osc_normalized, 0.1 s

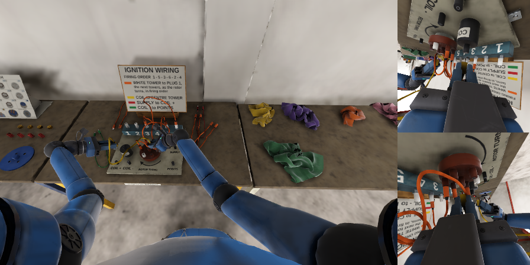R 559 254 127, 22 77 -60, -96 27 1, 13. L 554 460 135, 49 -67 -56, 80 59 0, 13. Base. Head 0 52. Camera 105 0 815, 62 0 -79, 0 -100 0

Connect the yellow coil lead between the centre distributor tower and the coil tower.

[0.018, 0.051, -0.004, 0.000, 0.000, 0.000, 1.00, 0.042, -0.050, -0.006, 0.000, 0.000, 0.000, 1.00, 0.000, 0.000, 0.000, 0.000, 0.000]
